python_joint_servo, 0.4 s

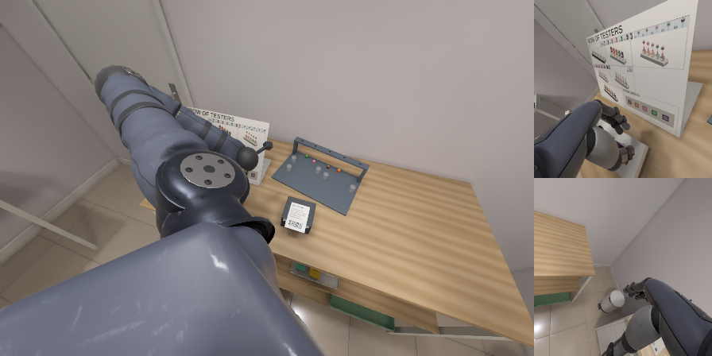R joints -53 82 101 121 95 -99 23, 350 -438 525, 0 0 -100, 100 0 0, 96, tips 15 -12 123, 21 106 124, 4 106 125, -13 107 122, -28 104 102. L joints 67 107 -113 130 -147 80 -31, 211 549 152, 8 4 -100, 23 -97 -2, 25, tips 15 -27 124, 24 -67 125, 6 -67 125, -10 -41 60, -22 -40 54. Torso joints 859. Base. Head 63 51. Camera 84 67 725, 29 56 -77, 89 -46 0
right.servo_j([-0.931, 1.430, 1.759, 2.109, 1.667, -1.727, 0.405])
right.gripper.move(0.096)
right.move_thumb(0.015, -0.012, 0.123)
right.move_index(0.021, 0.106, 0.124)
right.move_middle(0.004, 0.106, 0.125)
right.move_ring(-0.013, 0.107, 0.122)
right.move_little(-0.028, 0.104, 0.102)
left.servo_j([1.163, 1.863, -1.979, 2.267, -2.571, 1.390, -0.535])
left.gripper.move(0.025)
left.move_thumb(0.015, -0.027, 0.124)
left.move_index(0.024, -0.067, 0.125)
left.move_middle(0.006, -0.067, 0.125)
left.move_ring(-0.010, -0.041, 0.060)
left.move_little(-0.022, -0.040, 0.054)
torso.move(0.859)
base.move(0.000, 0.000, 0.000)
head.move(1.094, 0.886)

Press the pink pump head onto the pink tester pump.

right.servo_j([-0.932, 1.432, 1.758, 2.108, 1.666, -1.726, 0.406])
left.servo_j([1.197, 1.645, -1.921, 2.086, -2.508, 1.340, -0.391])
left.gripper.move(0.026)
left.move_thumb(0.015, -0.026, 0.124)
left.move_index(0.024, -0.068, 0.125)
left.move_middle(0.006, -0.068, 0.125)
left.move_ring(-0.010, -0.041, 0.063)
left.move_little(-0.021, -0.039, 0.059)
head.move(1.092, 0.885)
